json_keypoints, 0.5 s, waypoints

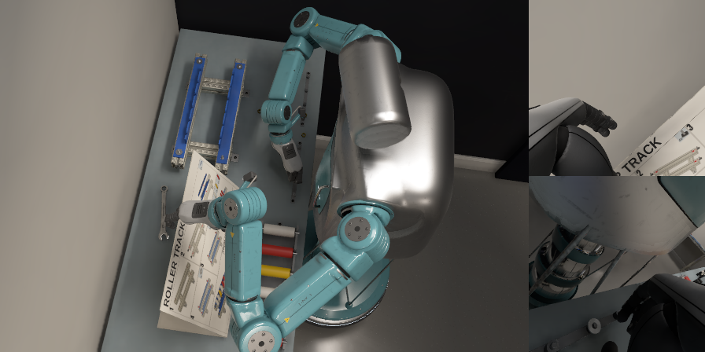R 221 -80 823, 0 0 -100, -51 86 0, 17, tips 17 25 107, 17 69 108, 6 44 74. L 419 236 1142, 0 0 -100, -100 0 0, 96, tips 15 12 123, 21 -106 124, 4 -106 125. Base. Camera 262 657 2365, 2 -42 -91, -99 -14 4
{"right": {"points": [220.7, -80.4, 943.1, 230.5, -96.1, 823.1, 211.9, -64.4, 823.0], "thumb": [17.3, 24.5, 106.8], "index": [17.1, 68.9, 107.9], "middle": [6.4, 43.6, 73.9]}, "left": {"points": [419.3, 235.9, 1262.2, 361.3, 235.9, 1142.3, 477.3, 235.9, 1142.2], "thumb": [15.2, 12.0, 123.1], "index": [21.2, -105.7, 124.2], "middle": [4.1, -106.2, 125.3]}, "base": [0.0, 0.0, 0.000]}

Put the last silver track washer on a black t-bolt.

{"right": {"points": [203.4, -76.2, 909.5, 212.5, -91.5, 789.4, 193.9, -59.6, 789.6], "thumb": [17.4, 24.8, 107.6], "index": [17.1, 68.9, 107.8], "middle": [6.5, 43.5, 73.2]}, "left": {"points": [419.1, 235.5, 1262.1, 361.1, 235.4, 1142.1, 477.1, 235.5, 1142.1]}, "base": [-0.5, -0.5, 0.000]}
